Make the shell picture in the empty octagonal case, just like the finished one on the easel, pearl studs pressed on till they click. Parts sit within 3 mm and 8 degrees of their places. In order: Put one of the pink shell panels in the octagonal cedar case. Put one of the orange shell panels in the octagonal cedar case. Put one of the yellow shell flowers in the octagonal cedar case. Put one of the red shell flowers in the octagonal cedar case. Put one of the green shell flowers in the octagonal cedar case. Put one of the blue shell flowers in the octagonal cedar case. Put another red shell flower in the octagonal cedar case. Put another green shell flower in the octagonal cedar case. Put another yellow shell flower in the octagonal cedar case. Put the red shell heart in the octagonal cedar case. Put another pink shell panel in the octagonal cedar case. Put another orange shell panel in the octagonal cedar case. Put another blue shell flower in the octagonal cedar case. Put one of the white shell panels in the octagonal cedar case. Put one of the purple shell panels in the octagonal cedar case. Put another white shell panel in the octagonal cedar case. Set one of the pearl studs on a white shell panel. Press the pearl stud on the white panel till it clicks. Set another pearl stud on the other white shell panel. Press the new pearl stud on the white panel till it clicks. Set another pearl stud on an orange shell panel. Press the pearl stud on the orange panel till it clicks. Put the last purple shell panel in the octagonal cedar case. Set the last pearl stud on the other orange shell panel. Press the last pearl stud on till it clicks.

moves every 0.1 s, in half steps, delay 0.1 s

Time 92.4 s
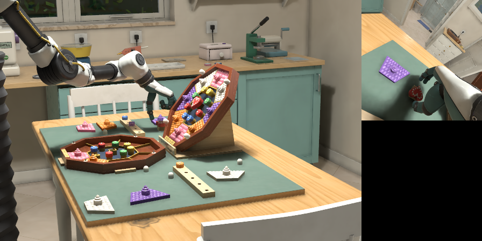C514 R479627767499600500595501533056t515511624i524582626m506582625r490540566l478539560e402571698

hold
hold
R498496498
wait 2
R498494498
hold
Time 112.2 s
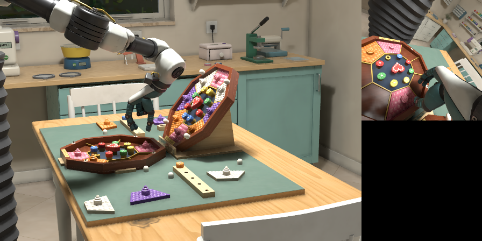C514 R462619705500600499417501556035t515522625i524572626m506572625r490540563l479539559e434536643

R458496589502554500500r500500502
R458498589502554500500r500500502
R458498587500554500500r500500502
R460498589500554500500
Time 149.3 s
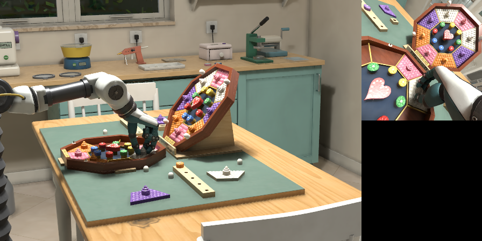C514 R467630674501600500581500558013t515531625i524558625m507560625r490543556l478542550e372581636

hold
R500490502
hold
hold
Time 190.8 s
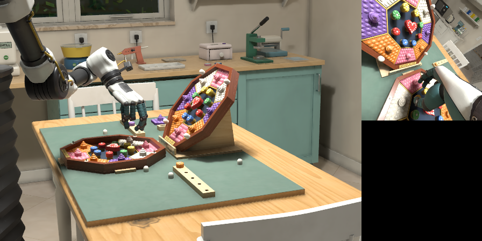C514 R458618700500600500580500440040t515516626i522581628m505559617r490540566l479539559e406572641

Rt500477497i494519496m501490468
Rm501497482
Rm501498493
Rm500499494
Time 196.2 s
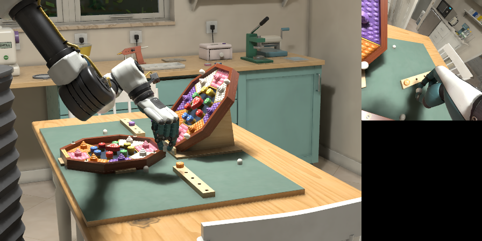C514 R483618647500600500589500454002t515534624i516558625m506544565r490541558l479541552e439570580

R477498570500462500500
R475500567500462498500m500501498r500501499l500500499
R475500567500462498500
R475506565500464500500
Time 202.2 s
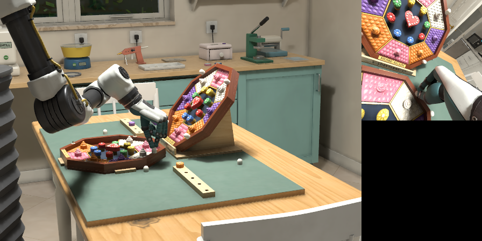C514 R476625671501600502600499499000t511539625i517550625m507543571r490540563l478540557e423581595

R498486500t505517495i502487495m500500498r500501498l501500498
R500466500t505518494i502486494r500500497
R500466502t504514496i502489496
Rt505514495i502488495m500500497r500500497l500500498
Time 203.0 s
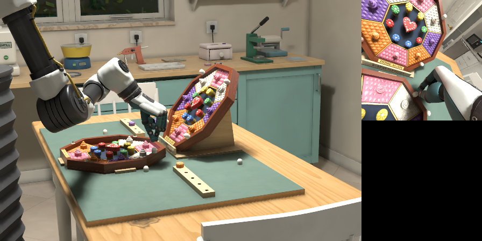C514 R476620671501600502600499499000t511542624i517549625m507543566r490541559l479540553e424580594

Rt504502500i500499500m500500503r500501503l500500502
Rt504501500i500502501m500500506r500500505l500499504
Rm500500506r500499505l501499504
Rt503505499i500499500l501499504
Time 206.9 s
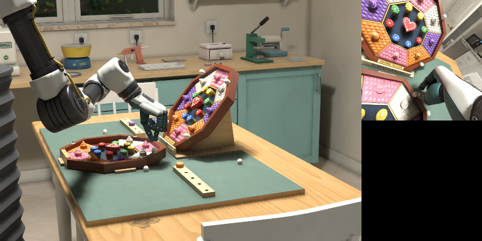C514 R476620671501600502600499499000t513539624i518549625m506544572r490540564l478539558e425580594

hold
hold
Ri500502500
hold
hold
hold
hold
hold
hold
hold
hold
hold
hold
hold
hold
hold
hold
hold
hold
hold
hold
hold
hold
hold
hold
hold
hold
hold
hold
hold
Ri500503500
hold
hold
hold
Rt501503499
hold
hold
Ri500502500
Rr500500499
Rm500500499
Ri500502500l501500499
Ri500502500
Ri500502500
Ri500502500
Ri500502500
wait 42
R498490502t501501499i500505501
R498484502t501492500i499513502m500500502r500500501l500500501
R500480502498500502500t501484500i498522502m500500503r500500502l500500502
R500484498496500503500t501483500i498523501
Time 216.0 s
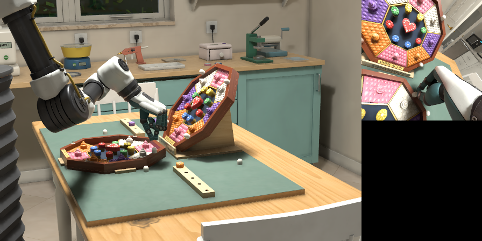C514 R476619671501600502600499499000t513536624i518553626m506543572r490540564l479539558e425580595

R511490481498504502500i498514499r500500502l500500502
R523496461500508500500t501495500i499506498
R546500442t501499500i499501499
R566500432t500501500i499499499
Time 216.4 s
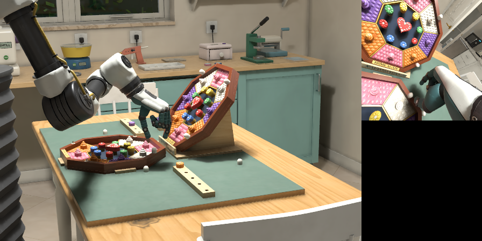C514 R478617668500600500600500496021t514521624i516572626m506544574r490540566l479539560e429578591

R579498434500496500500t500501500
R586498443500488500500t500501500
R591498452498482500500
R594498458498478500500t500501500
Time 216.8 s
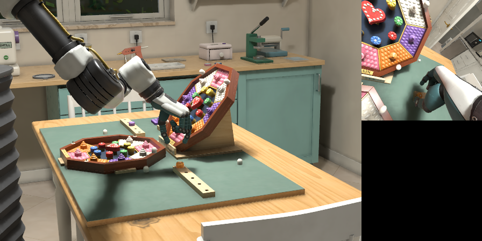C514 R496618653500600500600500500020t514522624i515571625m506544574r490540566l479539560e454555573

R597498467500472500500
R598496473500468500500
R597496483500466500500
R594494490500464500500
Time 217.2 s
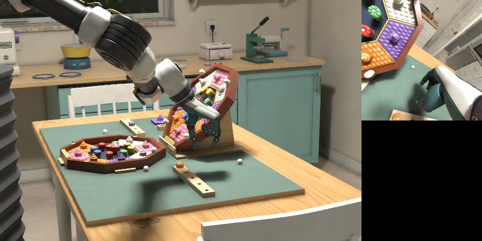C514 R514619647499600499598501517019t514523624i515571625m506544574r490540566l479539560e465537572

R585496501502464498500
R575494512502464498500
R559498528500464498500
R545500542500464498500
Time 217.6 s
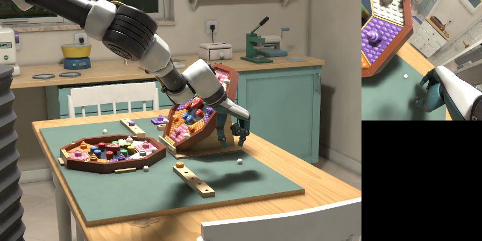C514 R534618647499600500590501544019t514523624i515571625m506544574r490540566l479539560e466539578

R520518561500470498500t501501500
R498538572500476498500
R486552561500484500500
R485548534498492500500
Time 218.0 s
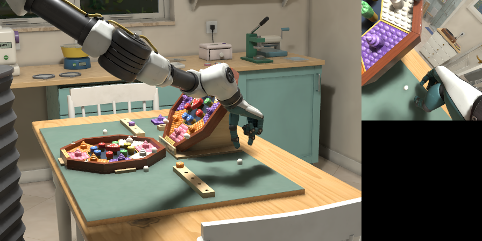C514 R539622657500600500580500560019t515523624i515571625m506544574r490540566l479539560e461550590

R490530513
hold
hold
hold
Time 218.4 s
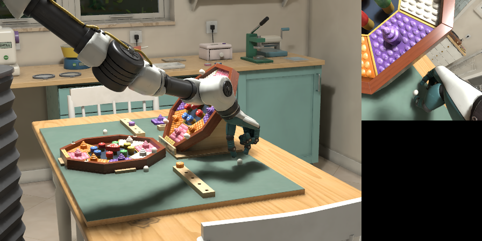C514 R537630662500600499578501563018t515524624i515571625m506544574r490540566l479539560e457556600

hold
hold
hold
R494494499
hold
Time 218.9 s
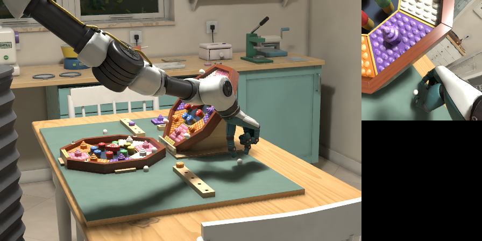C514 R537630662500600499578501563018t515524624i515571625m506544574r490540566l479539560e457556599

hold
hold
R496510497502498498500t500503500i500496500
R496526497
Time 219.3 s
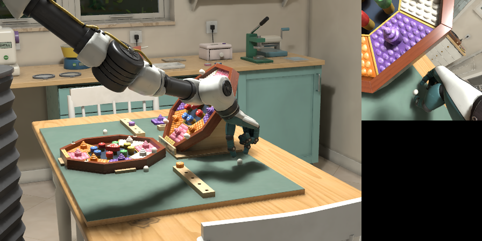C514 R537630662500600500578500563018t515524624i515571625m506544574r490540566l479539560e457556599

R494528497t500503500
R496516501t500503500i500496500
R496506499i500496500
Rt500503500i500496500
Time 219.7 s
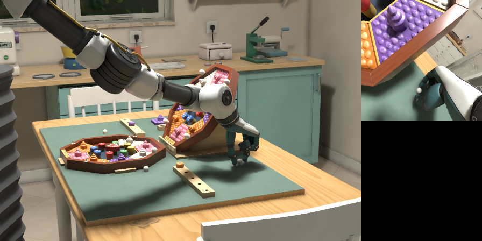C514 R537635661500600501577499563012t515528624i516566625m506544574r490540566l479539560e456558603

Rt500503500i500496500
Ri500496500
Rt499503500i500496500
Rt499503500i500495500
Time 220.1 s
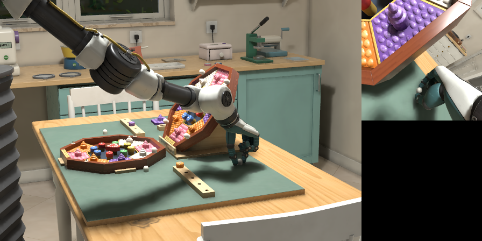C514 R537635661500600500578499563006t515531624i516561626m506544574r490540566l479539560e455558603

Ri500495500
Rt500499500i500498500
Rt501503499i501496498r500500499l500500499
R496490499t501508498i501492497m500500497r500500497l500500497
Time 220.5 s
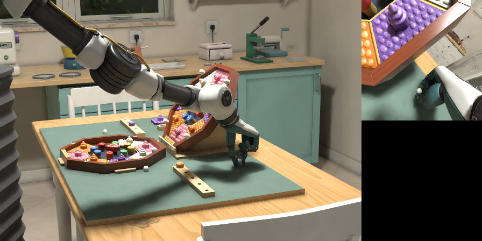C514 R537635661500600500578499563005t515531624i516559626m506544574r490540566l479539560e455558603

R498462500t502512497i502490496l501500497
R498432498500502500500m500500497r500500497
R491426491500510500500t501511497m500500497r500500497l501501497
R482438485500520500500t501511497i501490497m500500497
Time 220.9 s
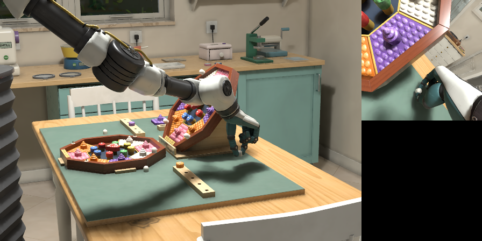C514 R537627661501600500578499562003t515532624i516557625m506544571r490540563l479539557e458556597

R473454478500528500500m500500497r500500497
R463466475500534500500m500500497r500500497l500500498
R451478471500538502500
R439488470500538502500t502511497m500500497r500501497l500500498
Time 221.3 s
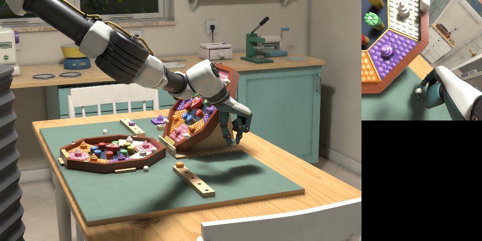C514 R531619656501600500589499545003t515532624i516557625m506544567r491540559l479540554e461549584

R419494469500534500500
R403496473500526500500m500500497l500501498
R393496484500514500500
R387498497500504502500m500501498r499501499
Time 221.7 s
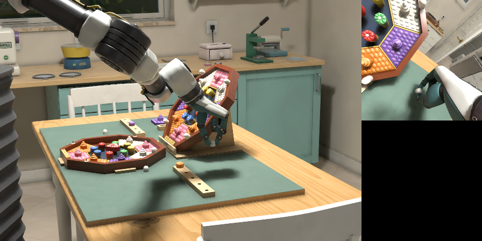C514 R512618650501600500597499525003t515532624i516557625m507544564r491541557l479541552e463541572

R389498513500494502500
R393498530500486502500
R399498547500480502500r500502499l500501500
R405498560500476502500
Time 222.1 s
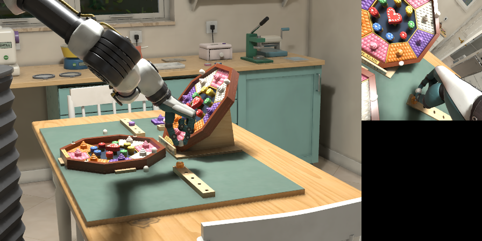C514 R490618655501600500595499532004t515532624i516557625m507545563r490542556l478541551e454553569

R414498573500476502500
R422498582500476500500
R432500590500478500500
R439500595500480500500
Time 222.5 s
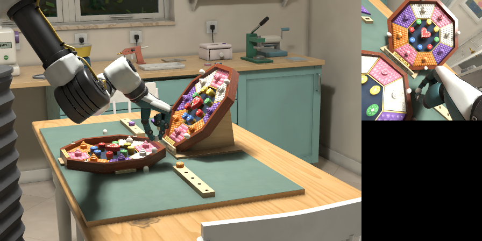C514 R474618671500600500588500547004t515532624i516557625m507545563r490543556l478542551e434574581

R447498598500482500500
R452498601500484500500
R458498601500486500500
R462498606500486500500
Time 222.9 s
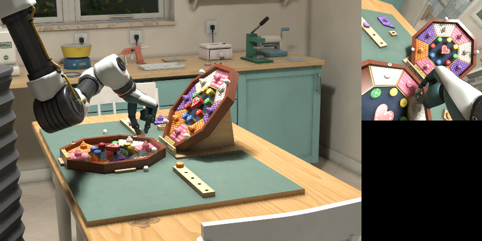C514 R464618692500600500582500557004t515532624i516557625m507545563r490543556l478542551e419582602

R468498607500490500500
R474502605502492500500
R478514588502494498500
R483526566
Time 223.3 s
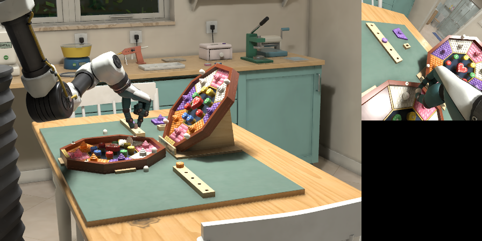C514 R459620713500600500578500563004t515532624i516557625m507545563r490543556l478542551e411580623

R491526535
R497518510502500500500
R498508498
hold
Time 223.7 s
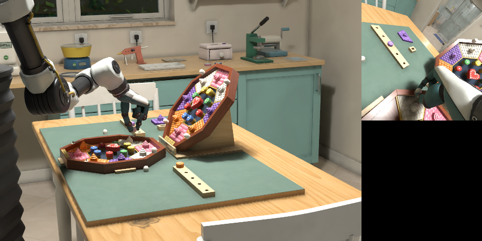C514 R458625717500600500578500563004t515532624i516557625m507545563r490543556l478542551e409579627

hold
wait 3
R500498498
hold
hold
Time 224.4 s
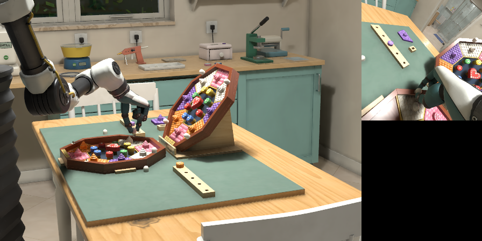C514 R458625717500600500578500563004t515532624i516557625m507545563r490543556l478542551e409579627

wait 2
R500498500
R500500500
R500504500
R498508500
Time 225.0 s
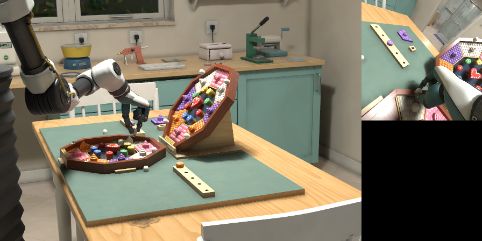C514 R459625717500600500578500563004t515532624i516557625m507545563r490543556l478542551e409579627

R498510498
R496506497t503512497i502491497
hold
R498498500
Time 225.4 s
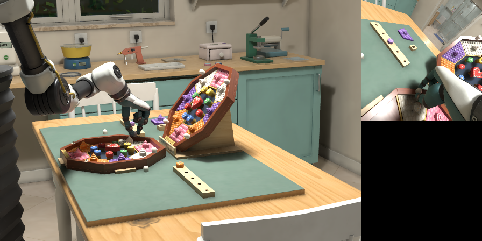C514 R458627717500600500578500563003t516533624i516558625m507545563r490543556l478542551e409579627

R498498500
hold
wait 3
R498498500
hold
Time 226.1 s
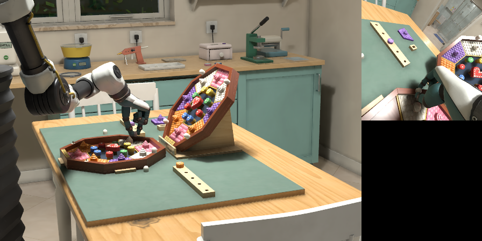C514 R459628717500600500578500563003t516533624i517558626m507545563r490543556l478542551e409579627

hold
Rt501506498i500495498
R498496500t500501500i500499500
Rt500498500i500502500
R498494500t500496500i500504500
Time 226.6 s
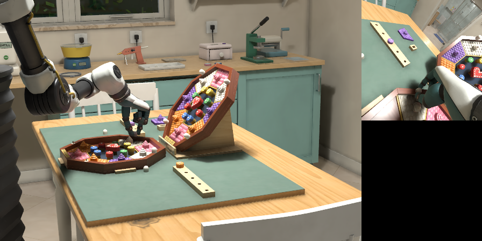C514 R458627717500600500578500563005t516532624i516559626m507545563r490543556l478542551e409579627

R498480498t500494500i499507500m500500502r500499502l500499501
R498466498i499507500m500498504r500498504l500498503
R498470498t500498500i499504500m500497506r500496505l501498506
Rm500500505r500498506l501499503
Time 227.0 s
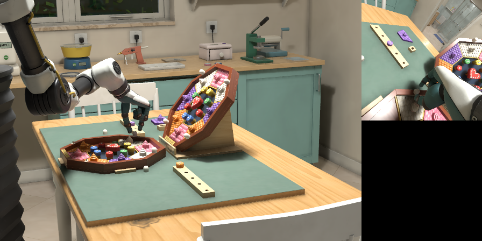C514 R458623717500600501578500563013t515527624i516566626m507543567r490541559l478540554e410579627

Rt500501500m500500504
Rm500499503r500501503l500500502
Rm500499503r500501503
R498496500t499505500i500494500m499501504r500500503l500499504
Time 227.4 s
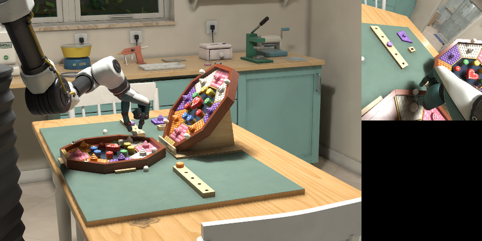C514 R458623717500600500578500563012t515527624i515566626m507542571r490540563l478540556e410579627

R498494500
R498494500498500500500i500494500
Rt500504500i501493500
Rt501504500i501494500
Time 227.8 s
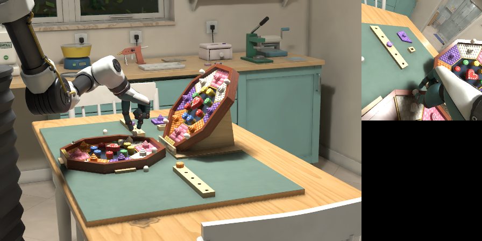C514 R459623717500600500578500563005t515532624i515560626m506544574r490540566l478539560e410579627

Rt500504500i501493500
R498500498t500505500i501494499
R496504497t500504500
R496508497t500505500i500497499
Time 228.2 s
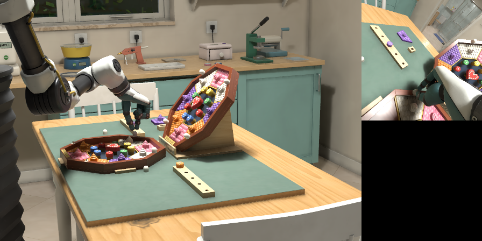C514 R459623717500600499578500563000t515538624i517552625m506544574r490540566l478539560e410579627

R498508500t500505500
R498508500t500502500
R498510498t501507498i501494498m500500499r500500499l501500499
R498514498t501512495i502488496m501500497r500500497l501500497
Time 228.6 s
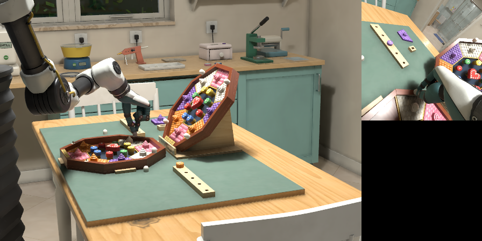C514 R458625717500600500578500563000t515539625i517551625m506544574r490540566l478539560e410579627

R498518498t502516494i503485494
R496522497m500500497r500500497
R496528497m500500497r500500497l501500497
R494532497t501510497i497493497m500500497
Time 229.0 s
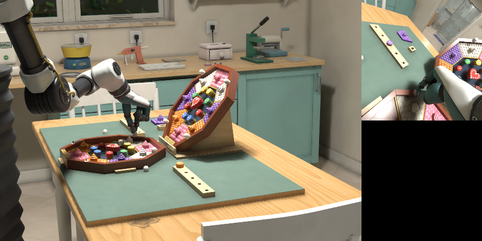C514 R459625718501600501578499563000t514540624i522548625m506544571r490540562l479539556e410579628

R495536495t501508497i495496498m500500497r500500497
R497540496m500500497r499501498l500501499
R499544492496500501500
R502500502500500500500t506510498i501493498m500500499
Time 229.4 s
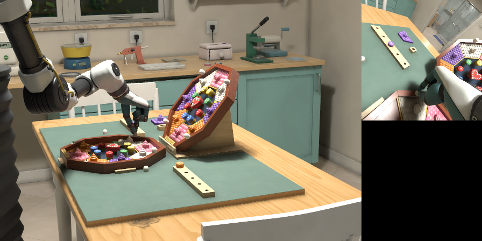C514 R458625719501600502577498563000t509539624i517549625m506544567r490540560l479540554e409579628

hold
Ri501492497r500501499
Ri501495498
Rt505510497r500501500
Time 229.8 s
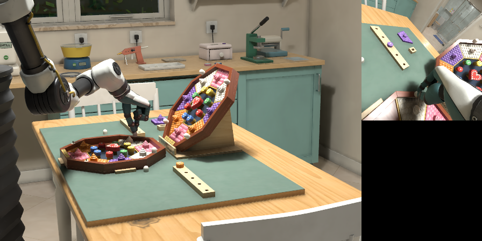C514 R459625719501600502578498563000t511538625i517547624m506544567r490541559l479540554e409579628

Rt504510497m500500501
R500500502t504510497i501494498
R500482502t504511497m500500499
R500466502t504510497i501495498m500500499
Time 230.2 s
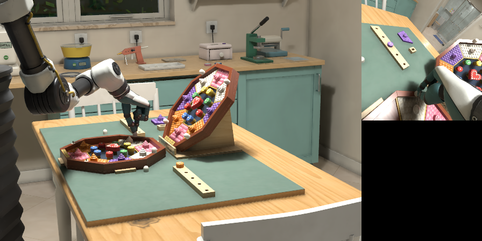C514 R458625719501600501578498563000t511539624i517548625m506544567r490542560l479540554e409579628

R498468500t504508498i501496498m500499500
Rt504506499i500499499m500500502r500500502l500500501
R496494497i500499500m500500504r500499503l500499502
Ri499500500m500500504r500499503l500499503
